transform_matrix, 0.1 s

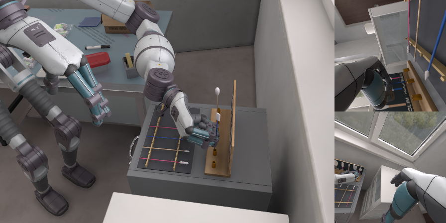R 679 -143 1111, 0 0 -100, 100 0 0, 119, tips 21 -14 152, 30 130 154, 6 130 155. L 868 137 833, 88 32 -34, -41 89 -21, 0, tips 24 -48 133, 28 -67 135, 9 -55 83. Camera 1100 -391 1492, -44 57 -69, 82 56 -7
right matrix: 0.001 1.000 0.000 0.679 1.000 -0.001 0.000 -0.143 0.000 0.000 -1.000 1.111; gripper: 0.119; thumb: 0.021 -0.014 0.152; index: 0.030 0.130 0.154; middle: 0.006 0.130 0.155
left matrix: -0.237 -0.406 0.882 0.868 -0.322 0.890 0.323 0.137 -0.917 -0.207 -0.342 0.833; gripper: 0.000; thumb: 0.024 -0.048 0.133; index: 0.028 -0.067 0.135; middle: 0.009 -0.055 0.083

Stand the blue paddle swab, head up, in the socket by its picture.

right matrix: 0.001 1.000 0.000 0.679 1.000 -0.001 0.001 -0.143 0.001 0.000 -1.000 1.111
left matrix: -0.238 -0.407 0.882 0.868 -0.322 0.890 0.323 0.137 -0.917 -0.207 -0.342 0.827; thumb: 0.025 -0.051 0.132; index: 0.028 -0.064 0.134
